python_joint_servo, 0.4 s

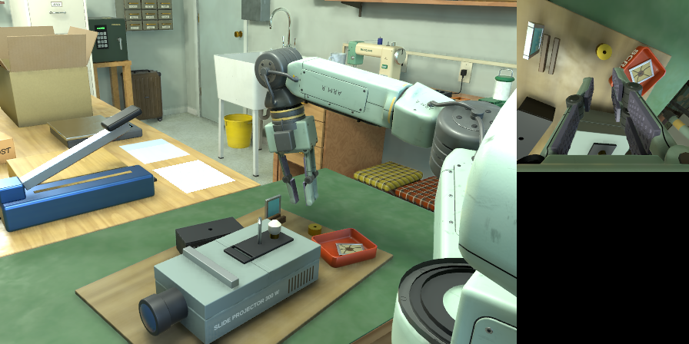R joints 75 111 -88 74 -74 111 73, 649 -357 105, -22 -6 -97, -93 -29 23, 24. Torso joints 585. Base. Camera 173 327 471, 61 -71 -36, -75 -66 2
arm.servo_j([1.305, 1.937, -1.531, 1.290, -1.290, 1.933, 1.266])
arm.gripper.move(0.024)
torso.move(0.585)
base.move(0.000, 0.000, 0.000)

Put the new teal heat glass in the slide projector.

arm.servo_j([1.210, 1.905, -1.537, 1.095, -1.295, 1.831, 1.448])
